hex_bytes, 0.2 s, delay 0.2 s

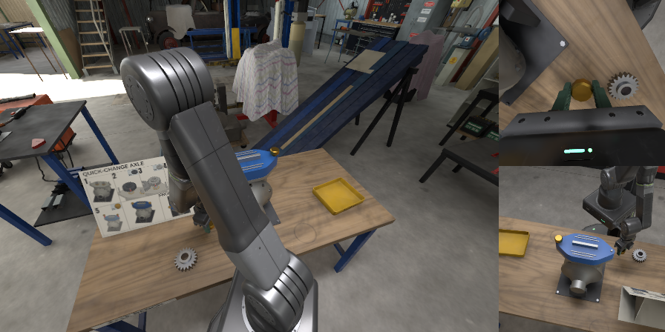R -154 679 409, 0 100 0, -32 0 -95, 37. Camera 793, 0 67 75, 100 0 0

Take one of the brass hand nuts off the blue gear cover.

7FD7FD97F7F680195EC09
